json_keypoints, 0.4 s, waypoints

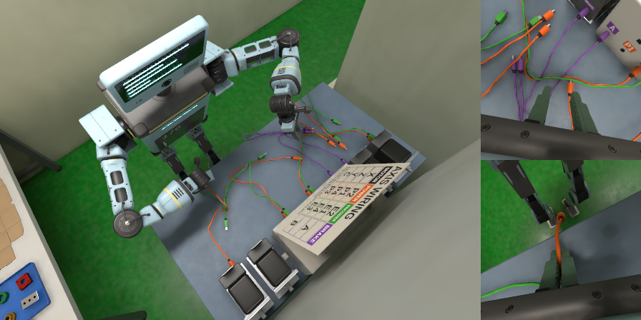R 277 -66 15, -33 9 -94, 26 97 0, 4. L 448 378 172, 34 24 -91, 58 -82 0, 31. Base. Camera 800 -163 1198, -37 23 -90, 64 76 -7
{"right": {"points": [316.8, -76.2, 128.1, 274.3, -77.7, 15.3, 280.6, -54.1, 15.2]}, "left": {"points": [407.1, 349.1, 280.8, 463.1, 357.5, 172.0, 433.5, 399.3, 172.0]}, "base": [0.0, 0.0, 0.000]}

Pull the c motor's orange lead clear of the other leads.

{"right": {"points": [316.2, -76.0, 136.2, 274.3, -75.5, 23.3, 279.5, -55.8, 23.3]}, "left": {"points": [406.9, 349.6, 280.6, 462.9, 357.6, 171.7, 433.8, 399.6, 171.8]}, "base": [0.1, 0.0, 0.000]}
